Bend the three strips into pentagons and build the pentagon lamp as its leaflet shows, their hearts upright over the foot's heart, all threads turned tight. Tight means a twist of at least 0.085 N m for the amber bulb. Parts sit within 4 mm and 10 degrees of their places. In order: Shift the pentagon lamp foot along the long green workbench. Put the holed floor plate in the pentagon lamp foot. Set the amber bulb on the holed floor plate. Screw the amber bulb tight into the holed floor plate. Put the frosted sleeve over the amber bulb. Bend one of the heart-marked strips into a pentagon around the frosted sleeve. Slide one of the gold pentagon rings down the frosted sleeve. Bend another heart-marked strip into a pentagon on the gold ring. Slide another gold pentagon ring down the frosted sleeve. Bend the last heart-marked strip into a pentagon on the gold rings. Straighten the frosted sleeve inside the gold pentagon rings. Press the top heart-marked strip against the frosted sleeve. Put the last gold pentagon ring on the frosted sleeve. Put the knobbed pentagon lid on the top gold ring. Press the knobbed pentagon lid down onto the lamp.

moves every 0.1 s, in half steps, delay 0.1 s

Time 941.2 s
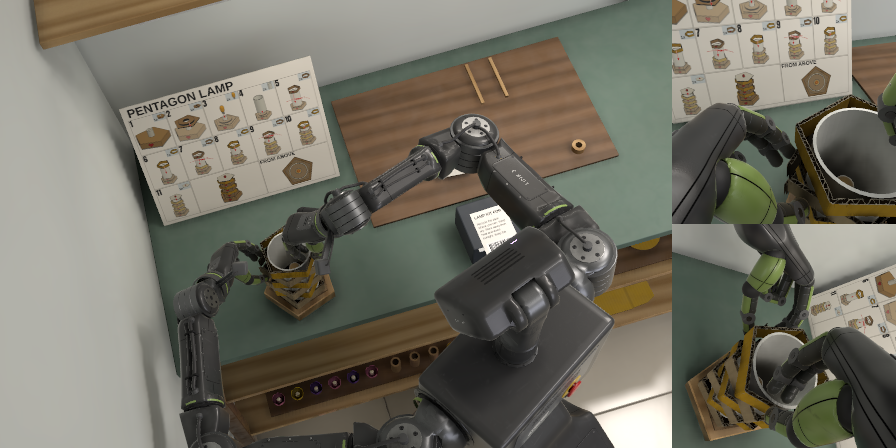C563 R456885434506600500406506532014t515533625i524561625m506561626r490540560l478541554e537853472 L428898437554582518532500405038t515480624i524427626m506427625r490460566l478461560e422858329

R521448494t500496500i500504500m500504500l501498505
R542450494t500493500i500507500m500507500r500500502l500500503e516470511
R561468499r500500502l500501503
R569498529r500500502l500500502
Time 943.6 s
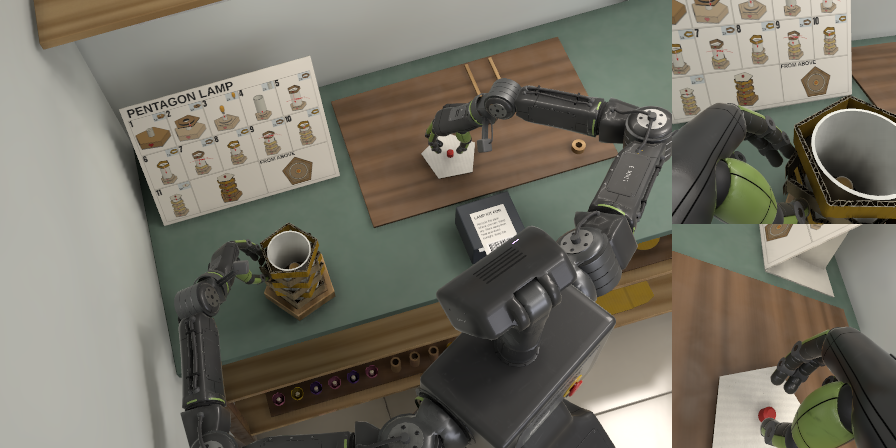C563 R532922514500600500404500528030t515524625i524570625m506570626r490540566l478539560e620857471 L429898437554582518532500405038t515480624i524427626m506427625r490460566l478461560e422858329

R505506504
hold
hold
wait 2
R499498496
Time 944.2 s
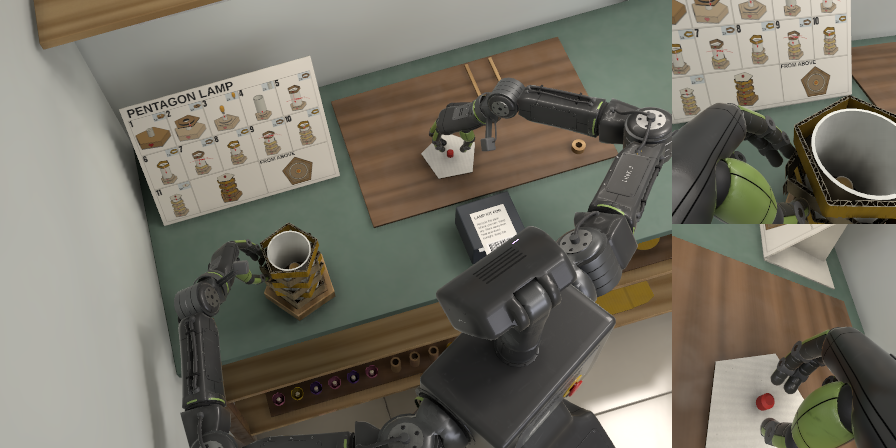C563 R532922514500600500404500528030t515524625i524570625m506570626r490540566l478539560e620857471 L429898437554582518532500405038t515480624i524427626m506427625r490460566l478461560e422858329

R498496493
hold
hold
hold
R494500498e492494506
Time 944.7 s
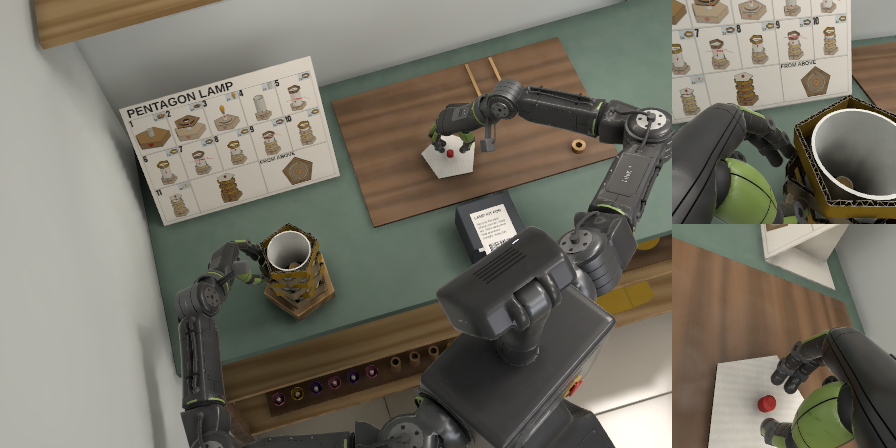C563 R532922513500600500404500528030t515524625i524570625m506570626r490540566l478539560e620857471 L429898437554582518532500405038t515480624i524427626m506427625r490460566l478461560e422858329

R490504499e488502507
R492512500e491510503
R499522498t500507500i500495500m500494500e493510502
R501520498502498501500e495504503
